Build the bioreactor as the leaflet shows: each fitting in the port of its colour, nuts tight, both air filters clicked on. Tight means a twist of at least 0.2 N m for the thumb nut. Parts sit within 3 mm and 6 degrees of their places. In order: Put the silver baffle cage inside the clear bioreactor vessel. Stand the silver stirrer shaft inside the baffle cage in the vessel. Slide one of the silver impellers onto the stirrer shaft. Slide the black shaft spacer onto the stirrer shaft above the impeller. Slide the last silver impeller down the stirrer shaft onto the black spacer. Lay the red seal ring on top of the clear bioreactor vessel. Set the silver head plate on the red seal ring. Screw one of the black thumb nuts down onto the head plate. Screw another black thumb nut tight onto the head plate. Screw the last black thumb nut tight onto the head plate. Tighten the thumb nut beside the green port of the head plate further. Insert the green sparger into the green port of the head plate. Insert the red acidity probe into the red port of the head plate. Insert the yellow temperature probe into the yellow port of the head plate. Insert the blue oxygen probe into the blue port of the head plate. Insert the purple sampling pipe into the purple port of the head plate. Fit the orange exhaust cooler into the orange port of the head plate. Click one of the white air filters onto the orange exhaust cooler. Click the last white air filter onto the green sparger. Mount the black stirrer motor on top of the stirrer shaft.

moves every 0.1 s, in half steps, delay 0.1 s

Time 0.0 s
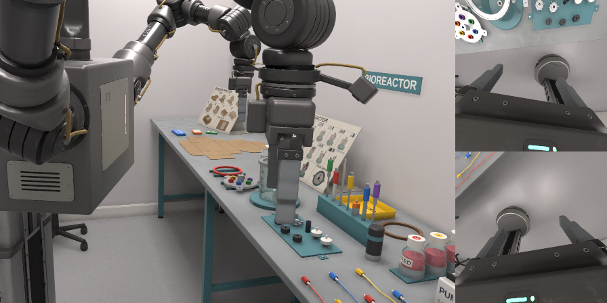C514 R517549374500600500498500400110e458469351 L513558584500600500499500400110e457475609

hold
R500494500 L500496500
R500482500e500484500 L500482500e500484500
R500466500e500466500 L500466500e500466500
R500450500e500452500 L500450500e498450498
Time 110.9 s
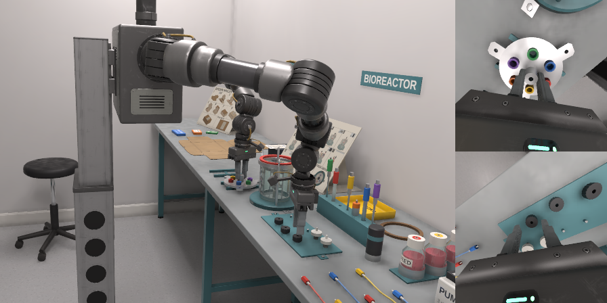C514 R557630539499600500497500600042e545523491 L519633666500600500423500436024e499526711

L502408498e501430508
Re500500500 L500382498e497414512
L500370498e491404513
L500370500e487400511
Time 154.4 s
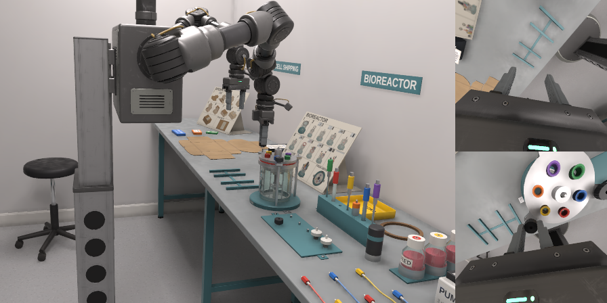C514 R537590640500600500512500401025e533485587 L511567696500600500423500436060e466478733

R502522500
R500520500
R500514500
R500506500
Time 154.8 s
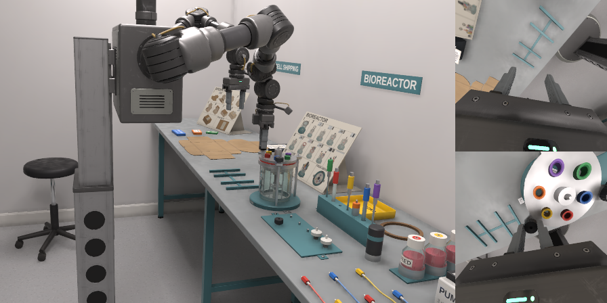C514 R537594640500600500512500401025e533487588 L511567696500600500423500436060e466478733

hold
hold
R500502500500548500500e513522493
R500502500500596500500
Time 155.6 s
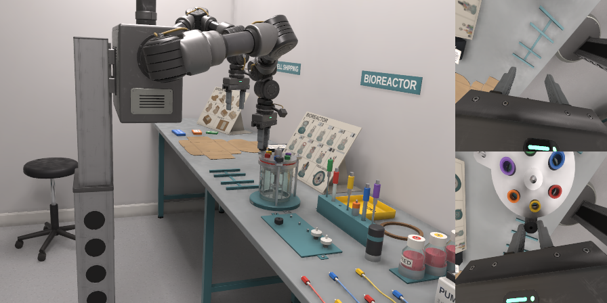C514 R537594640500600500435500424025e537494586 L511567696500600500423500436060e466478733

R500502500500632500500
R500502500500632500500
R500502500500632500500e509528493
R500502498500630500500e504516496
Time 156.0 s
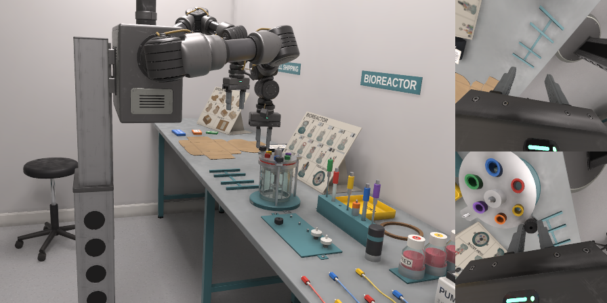C514 R537594640500600500400500501025e539501584 L511567696500600500423500436060e466478733

R500502500500632500500e500502500
R500502500500630500500e500500500
R500502500500632500500e500502500
R500502500500632500500e500502500
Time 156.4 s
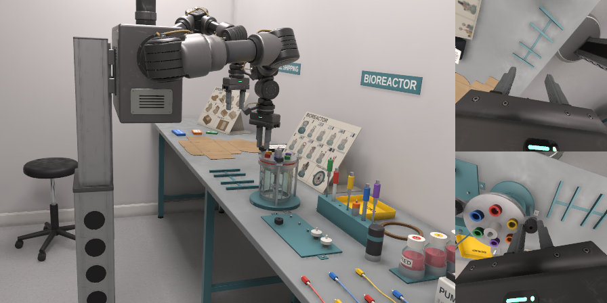C514 R537594640500600500436500577025e540502584 L511567696500600500423500436060e466478733

R500502500500632500500e500500500
R500502500500630500500e500500500
R500502500500630500500e500498500
R500502500500630500500e502502496
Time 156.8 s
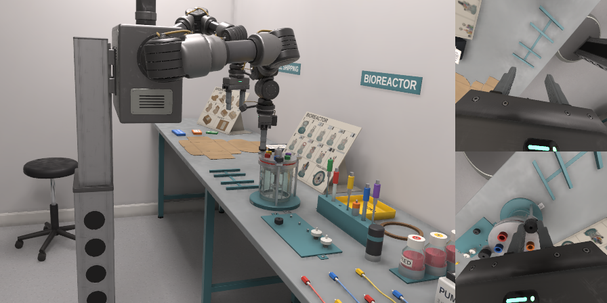C514 R537594640500600500518500598025e540502584 L511567696500600500423500436060e466478733

R500502500500632500500e500502500
R500502500500630500500e500502500
R500502500500630500500e500500500
R500502500500630500500e500498500
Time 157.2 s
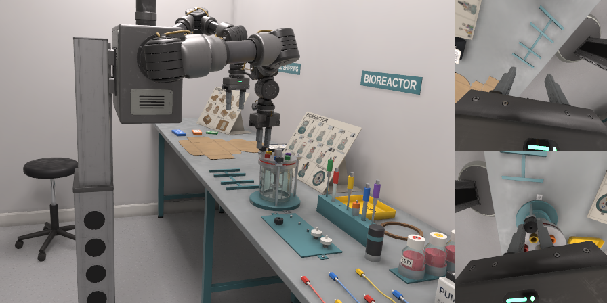C514 R537594640500600500587500549025e540503584 L511567696500600500423500436060e466478733

R500502500500630500500e500506502
R500502500500630500500e500500500
R500502500500630500500
R500502500500622500500e502512498
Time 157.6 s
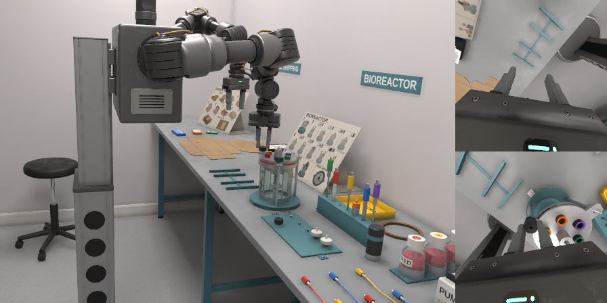C514 R537594640500600500594500465025e540503584 L511567696500600500423500436060e466478733

R500502500500582500500
hold
R500502500500508500500
hold
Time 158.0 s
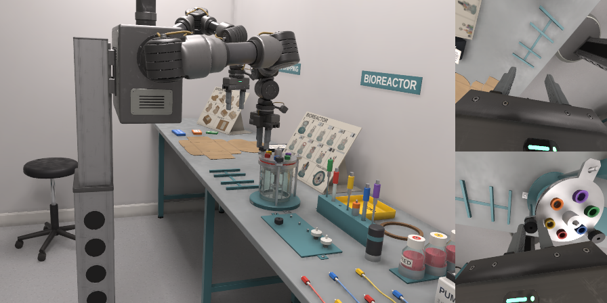C514 R537594640500600500567500426025e540504583 L511567696500600500423500436060e466478733

hold
R500502500500500500510
R500502500500498500507
hold
hold
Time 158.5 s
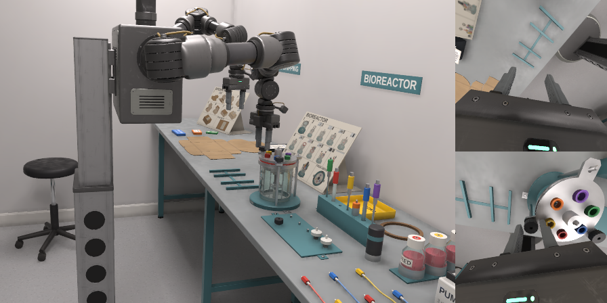C514 R537594640500600500567500426035e540505583 L511567696500600500423500436060e466478733

R500500500500474500500
R500500500500428500500e496480504
R500500500500390500500
R500498498500374500500e489464509
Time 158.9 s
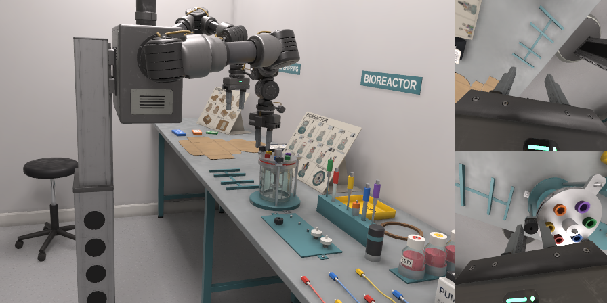C514 R537594640500600500586500448032e540503584 L511567696500600500423500436060e466478733

R500498498500372500500
R500498498500372500500
R498500500500372500500e485464510
R500500500500374500500e487474511
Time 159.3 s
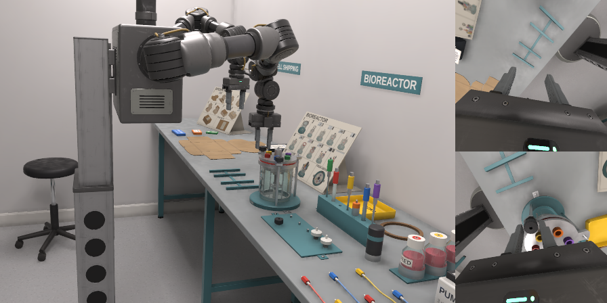C514 R537594640500600500595500532032e538497585 L511567696500600500423500436060e466478733

R500500500500374500500e494486503
R500500500500374500500e500500500
R500500500500372500500e500500500
R500500500500372500500e502500496
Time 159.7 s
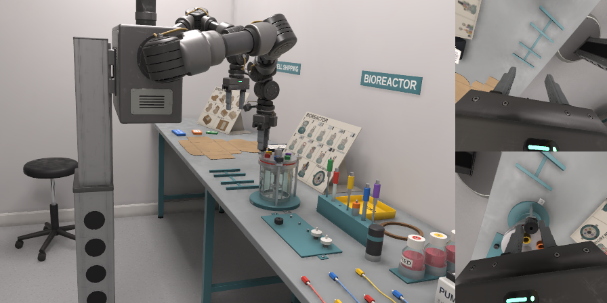C514 R537594640500600500538500592032e536494586 L511567696500600500423500436060e466478733

R500500500500370500500e500500500
R500500500500372500500e500500500
R500500500500372500500
R500500498500372500500e498496502
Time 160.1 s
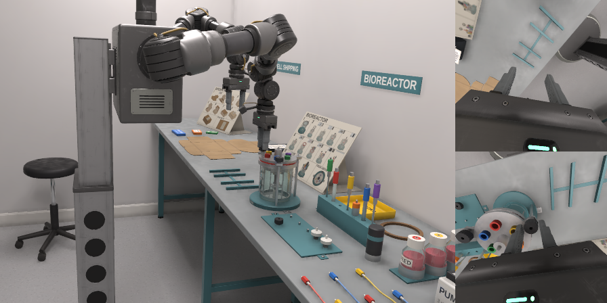C514 R537594641500600500455500589032e536494586 L511567696500600500423500436060e466478733

R500498498500372500500e502502498
R500500500500372502500e502504498
R500498500500370500500e500500500
R500500500500370500500e500500500
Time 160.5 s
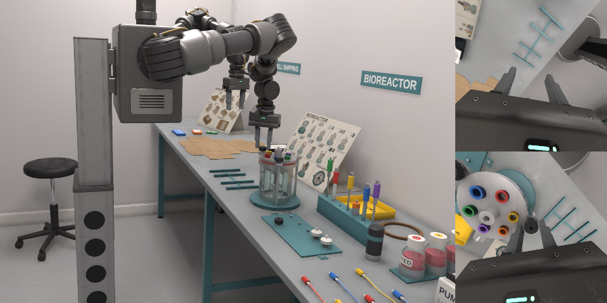C514 R537594640500600500403500524032e536493587 L511567696500600500423500436060e466478733

R498498500500372500500e500500500
R500500500500374500500e500500500
R500500498500372500500e500500500
R500500498500372500500e502502498
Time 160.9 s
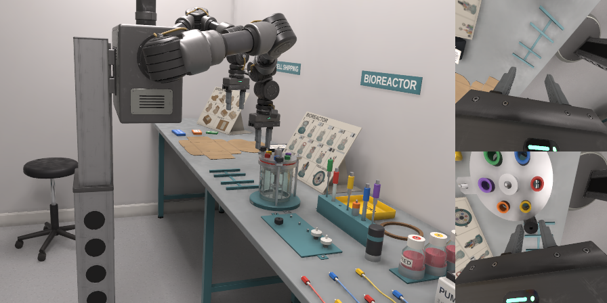C514 R537594641500600500419500441032e536493587 L511567696500600500423500436060e466478733

R500500500500374500500
R500500500500372500500
R500500500500396500482
R498500500500444502500
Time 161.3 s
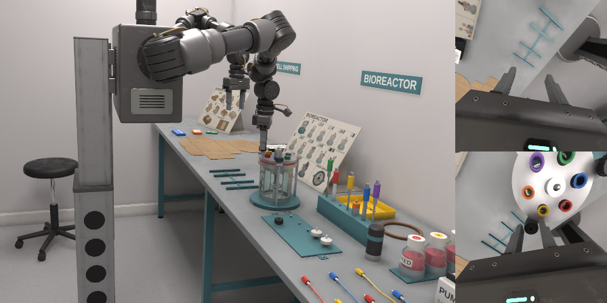C514 R537594640500600500491500400032e535491587 L511567696500600500423500436060e466478733

hold
hold
hold
hold
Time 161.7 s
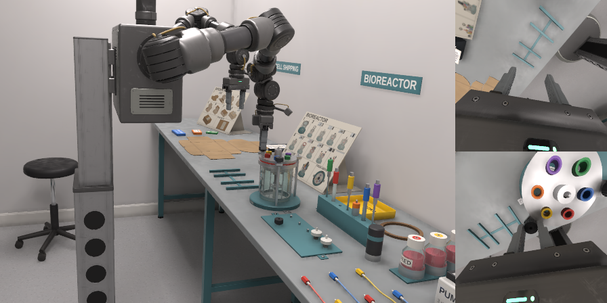C514 R537594640500600500506500400025e534489588 L511567696500600500423500436060e466478733

R500500500500528500500
R500500500500574500500
R500500500500614500500
R500500500500630500500
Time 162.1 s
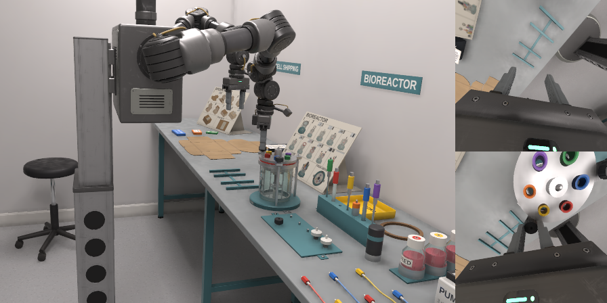C514 R537594640500600500476500403025e535491587 L511567696500600500423500436060e466478733

R500500500500632500500
R500500500500632500500
R500500500500634500500
R500500498500634500500
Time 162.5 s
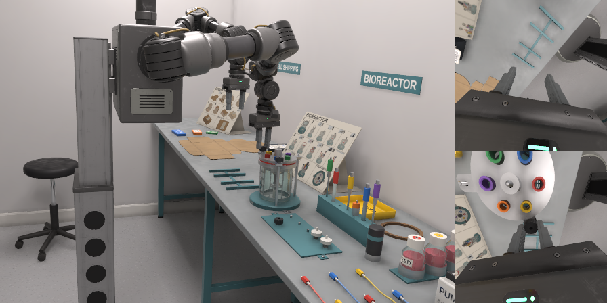C514 R537594640500600500409500458025e538498585 L511567696500600500423500436060e466478733

R500500498500634500500e507522495
R500500498500634500500
R500500498500632500500e500502500
R500500500500632500500e498498504
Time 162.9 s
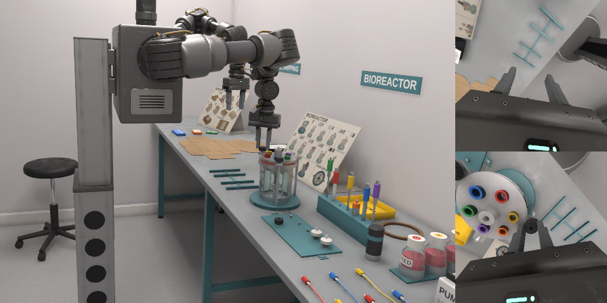C514 R537594640500600500410500545025e540503583 L511567697500600500423500436060e466478733

R500500500500632500500e500498500
R500500500500632500500e500500500
R500500500500632500500e498494502
R500500500500634500500e500500500
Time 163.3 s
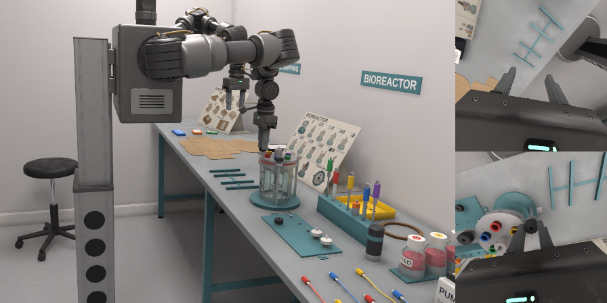C514 R537594640500600500478500598025e540503584 L511567696500600500423500436060e466478733

R500500500500634500500e500500500
R500500500500632500500e502506498
R500500500500632500500e500500500
R500500500500632500500e500494498
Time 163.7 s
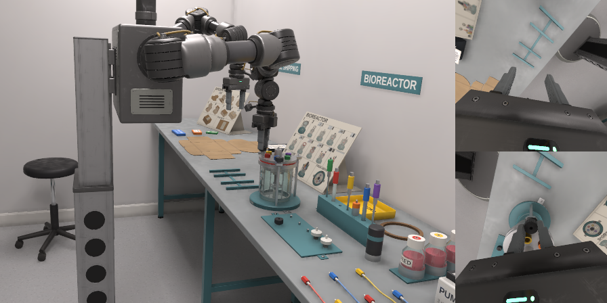C514 R537594640500600500563500578025e540503584 L511567696500600500423500436060e466478733

R500500500500632500500e500500500
R500500500500634500500e500500500
R500500500500634500500e500498500
R500500500500634500500e500500500
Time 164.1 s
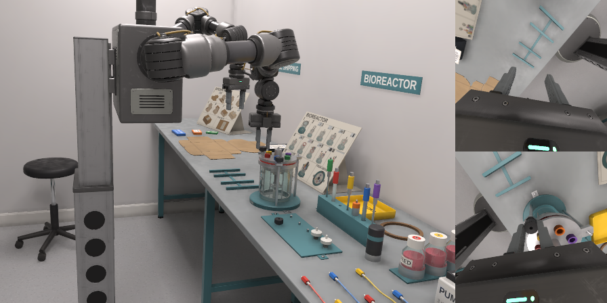C514 R537595640500600500600500500025e540503584 L511567696500600500423500436060e466478733

R500500500500632500500
R500500500500632500500e504516496
R500500500500606500500e500502500
R500500500500560500500
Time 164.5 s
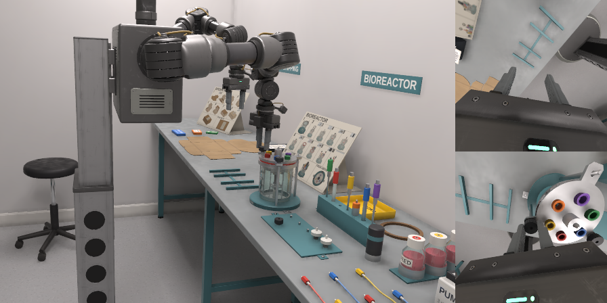C514 R537595640500600500563500423025e540505583 L511567696500600500423500436060e466478733

hold
hold
hold
R500500500500500500510
R500500500500500500506
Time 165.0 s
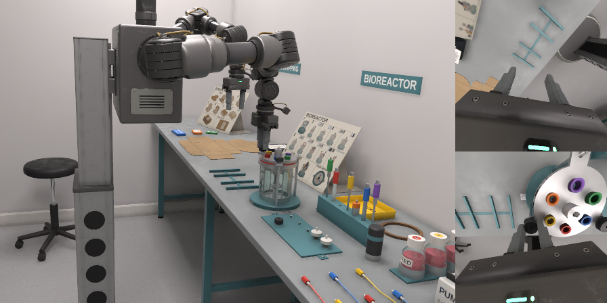C514 R537595640500600500550500413025e540504583 L511567696500600500423500436060e466478733

hold
hold
R500500500500472500500
R500498500500424500500
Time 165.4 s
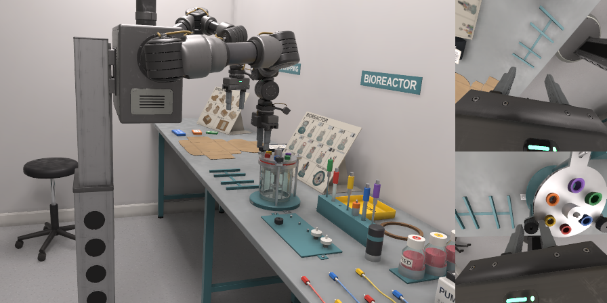C514 R537595640500600500551500414031e540504583 L511567696500600500423500436060e466478733

R500498500500386500500
R500498498500372500500e489464509
R500500498500370500500
R500500498500368500500
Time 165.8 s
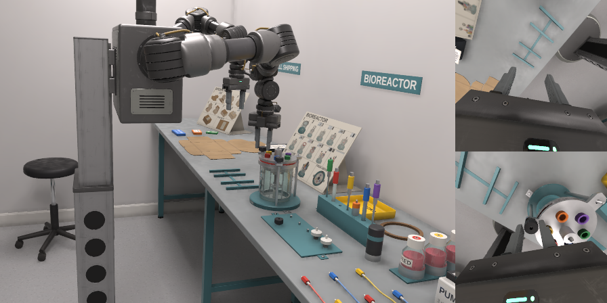C514 R537594640500600500596500471031e539500584 L511567696500600500423500436060e466478733

R498500500500368500500e485466510
R500498500500366500500e489476507
R500498500500366500500e496488502
R500500500500368500500e498496502
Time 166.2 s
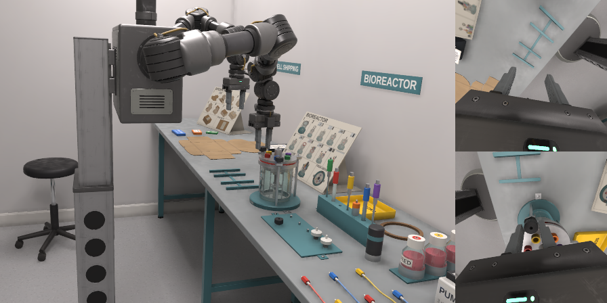C514 R537594640500600500582500557031e536494586 L511567696500600500423500436060e466478733

R500500500500368500500e500500500
R500500498500368500500e502504498
R500498500500366500500
R500500500500366500500e498496502
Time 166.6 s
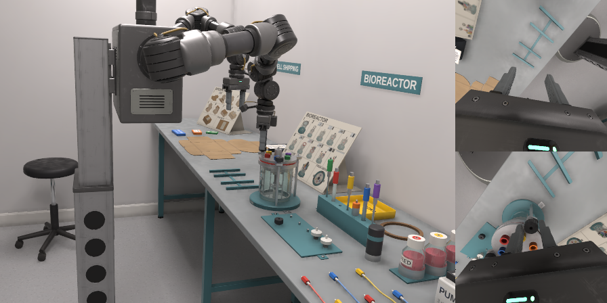C514 R537594640500600500508500600031e536494586 L511567696500600500423500436060e466478733

R500500500500368500500e500500500
R500500500500368500500e502504498
R500498498500368500500e500498500
R500498498500368500500e502500496
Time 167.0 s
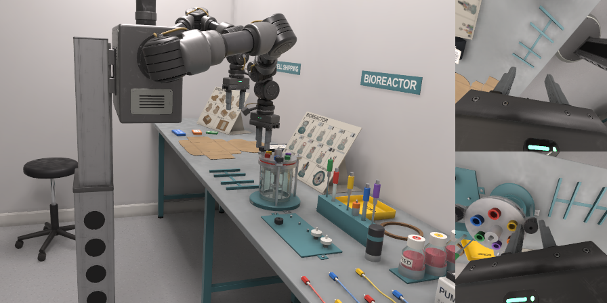C514 R537594640500600500427500568031e536493587 L511567696500600500423500436060e466478733

R500500500500368500500e502504498
R500500500500366500500e502504498
R500500500500368500500e498496502
R500500500500366502500e500500500
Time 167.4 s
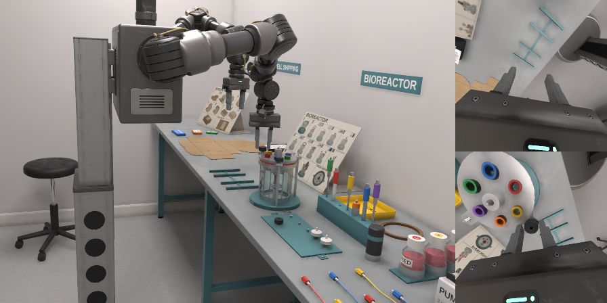C514 R537594640500600500401500486031e536494586 L511567696500600500423500436060e466478733

R500500500500366500500e500500500
R500498500500368500500e500498500
R500500498500368500500e500498500
R500500498500366500500
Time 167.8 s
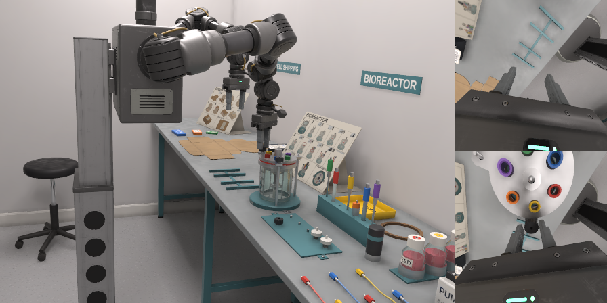C514 R537594640500600500449500414031e536493586 L511567696500600500423500436060e466478733

R500500500500394500482
R500498500500442500500
hold
R498500500500498500500
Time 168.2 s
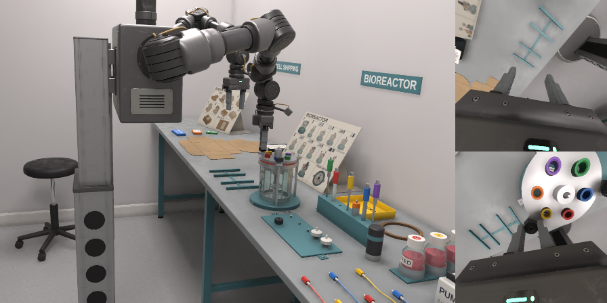C514 R537594640500600500506500400026e535491587 L511567696500600500423500436060e466478733

R498500500500526500500
R498500500500574500500
R498500500500614500500
R498500500500630500500
